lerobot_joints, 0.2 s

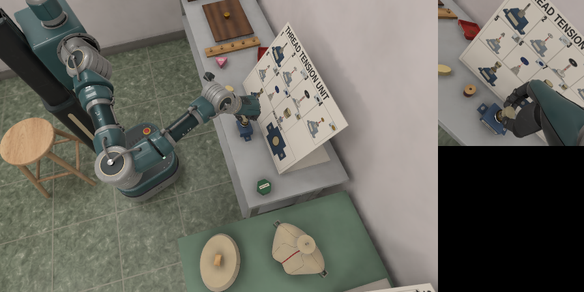R joints 112 106 -107 112 76 -60 17, 417 -487 890, 0 1 -100, 99 -15 0, 15, tips 15 31 124, 25 60 126, 7 62 126, -10 42 56, -22 41 52. Torso joints 591. Base. Camera 82 -878 1690, 22 39 -89, 82 -57 -5
{"j1.pos": 111.9, "j2.pos": 106.3, "j3.pos": -107.3, "j4.pos": 111.7, "j5.pos": 75.7, "j6.pos": -59.9, "j7.pos": 16.9, "grip.pos": 16, "thumb_x.pos": 15.1, "thumb_y.pos": 30.7, "thumb_z.pos": 124.3, "index_x.pos": 24.9, "index_y.pos": 59.8, "index_z.pos": 125.9, "middle_x.pos": 6.5, "middle_y.pos": 62.2, "middle_z.pos": 125.7, "ring_x.pos": -9.6, "ring_y.pos": 41.8, "ring_z.pos": 56.3, "little_x.pos": -21.6, "little_y.pos": 40.6, "little_z.pos": 51.6, "t1.pos": 590.9, "forward.pos": 0.0, "left.pos": 0.0, "turn_left.pos": 0.0}

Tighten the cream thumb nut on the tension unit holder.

{"j1.pos": 112.6, "j2.pos": 103.4, "j3.pos": -109.5, "j4.pos": 117.4, "j5.pos": 58.4, "j6.pos": -70.3, "j7.pos": 51.3, "grip.pos": 0, "thumb_x.pos": 17.9, "thumb_y.pos": 49.7, "thumb_z.pos": 118.2, "index_x.pos": 22.0, "index_y.pos": 47.5, "index_z.pos": 121.5, "middle_x.pos": 5.5, "middle_y.pos": 51.0, "middle_z.pos": 121.3, "ring_x.pos": -10.6, "ring_y.pos": 42.6, "ring_z.pos": 55.6, "little_x.pos": -21.5, "little_y.pos": 41.5, "little_z.pos": 50.7, "t1.pos": 592.9, "forward.pos": -0.1, "left.pos": 0.1, "turn_left.pos": 0.0}
